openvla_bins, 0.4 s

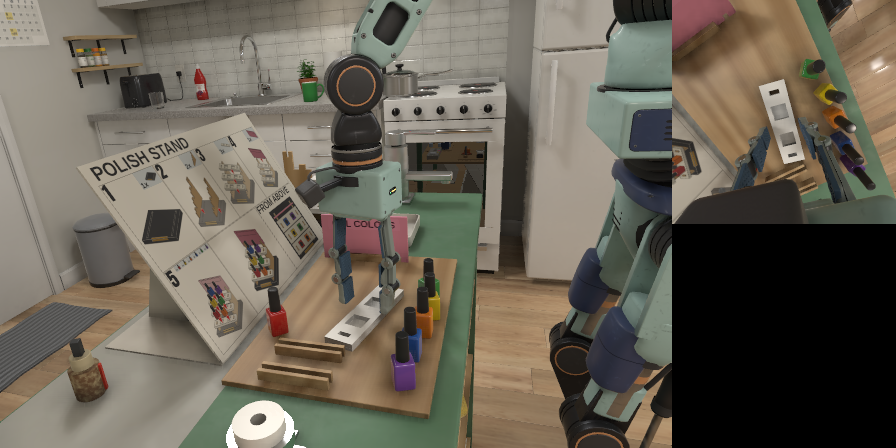R 42 95 659, 8 93 35, 84 13 -53, 53. Base. Camera 376, -8 -93 -35

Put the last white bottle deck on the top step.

128 131 129 128 128 128 97 128 128 128
